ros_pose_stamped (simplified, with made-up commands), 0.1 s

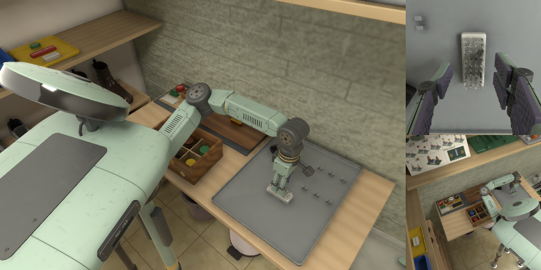R 440 -432 72, 0 0 -100, -95 32 0, 52. Base. Camera -162 -470 864, 64 35 -69, 41 -91 -8
pose: {position: {x: 0.4404, y: -0.4315, z: 0.0723}, orientation: {x: -0.583, y: 0.813, z: -0.001, w: 0.001}}
gripper: {position: 0.0521}
base: {forward: 0.0000, left: 0.0000, turn_left: 0.000}

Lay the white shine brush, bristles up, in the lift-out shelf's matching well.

pose: {position: {x: 0.4400, y: -0.4306, z: 0.0602}, orientation: {x: -0.583, y: 0.813, z: -0.001, w: 0.001}}
base: {forward: 0.0000, left: 0.0001, turn_left: 0.000}
